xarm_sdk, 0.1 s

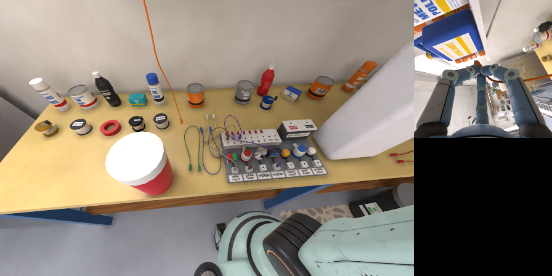R 487 303 719, 73 67 -8, -55 51 -66, 4, tips 0 -16 147, 9 -1 142, -6 0 142. Base. Head -5 55. Camera 41 204 639, 57 -5 -82, -9 -100 0
arm.set_servo_cartesian([486.6, 302.9, 718.9, -97.1, 48.1, -52.7])
arm.set_gripper_position(27)
arm.move_thumb(0.0, -15.6, 147.5)
arm.move_index(8.6, -0.8, 142.2)
arm.move_middle(-6.5, -0.3, 142.1)
base.move(0.0, 0.0, 0.0)
head.move(-4.9, 54.9)

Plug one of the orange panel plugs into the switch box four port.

arm.set_servo_cartesian([486.6, 302.8, 719.0, -97.1, 48.1, -52.7])
arm.set_gripper_position(23)
arm.move_thumb(0.0, -13.7, 146.8)
arm.move_index(-6.4, -3.6, 133.7)
arm.move_middle(7.8, -4.2, 133.8)
base.move(-0.1, 0.2, 0.0)
